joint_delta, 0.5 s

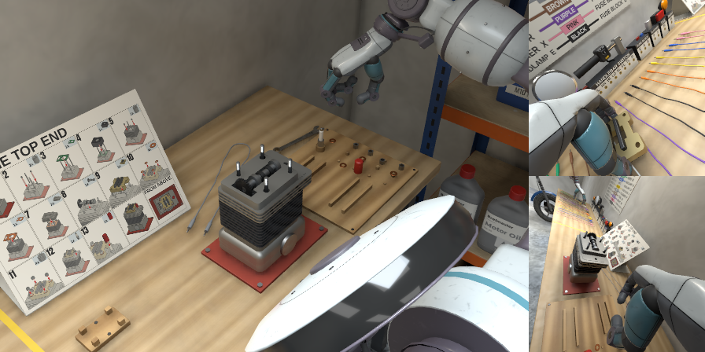R joints 21 99 26 89 127 -77 -51, 639 -586 1049, 1 0 -100, 59 81 1, 13, tips 24 34 133, 26 82 135, 9 54 93. L joints 128 92 -92 67 116 -63 -48, 610 861 874, 1 1 -100, -96 28 -1, 86, tips 21 -6 154, 29 -112 155, 5 -112 155. Torso joints 286. Base. Camera -30 322 1786, 55 -53 -65, -70 -71 -1

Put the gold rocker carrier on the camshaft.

R500500500500500500500501t500499500i500501500m500500500 L504500510501491488507485t502469498i500521499m500512499 B500500500
